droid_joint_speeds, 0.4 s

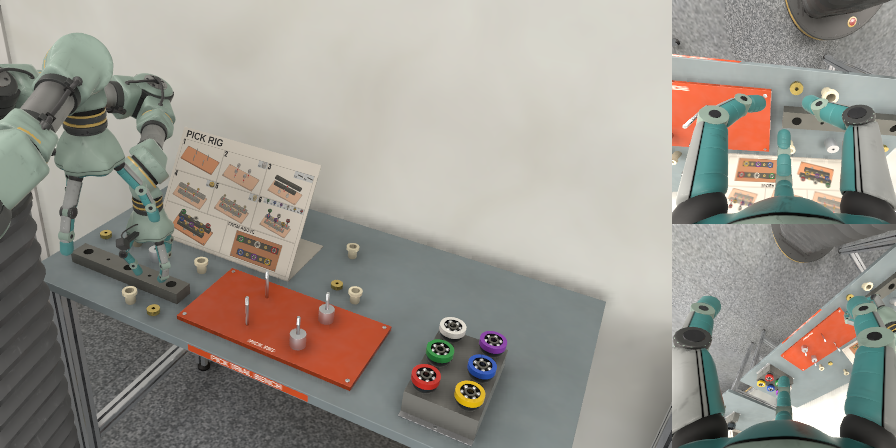R joints 103 11 -75 106 -119 129 142, 389 17 443, -1 0 -100, 0 100 0, 142, tips 0 -82 147, 71 41 147, -71 41 147. L joints 58 66 -83 136 -147 101 -118, 315 293 147, 0 0 -100, -93 -38 0, 48, tips 0 32 146, 28 -16 147, -28 -16 147. Torso joints 495. Base. Camera 912 -732 971, -17 84 -52, 97 24 6

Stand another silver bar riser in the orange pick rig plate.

[0.00, 0.00, -0.01, -0.02, 0.00, 0.00, -0.02, 0.00, 0.000, 0.000, 0.000, 0.000, 0.000, 0.000, 0.000, 0.000, 0.000, 0.00, 0.00, 0.00, -0.02, 0.01, -0.01, -0.01, 0.66, 0.000, 0.000, 0.000, 0.000, 0.000, 0.000, 0.000, 0.000, 0.000, 0.000, 0.000, 0.000, 0.000]
